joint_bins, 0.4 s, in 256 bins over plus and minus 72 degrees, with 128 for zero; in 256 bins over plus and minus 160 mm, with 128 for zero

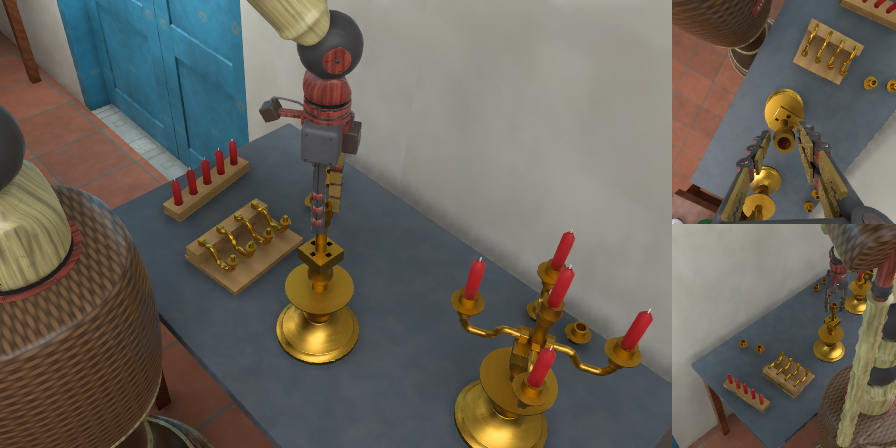R joints 27 -2 34 107 0 41 25, 431 -204 1049, -1 0 -100, 78 62 -1, 43. Torso joints 294. Base. Camera -22 -741 1700, 48 53 -70, 77 -64 4

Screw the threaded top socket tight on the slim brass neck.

128 128 128 128 129 128 45 84 128 128 128 128
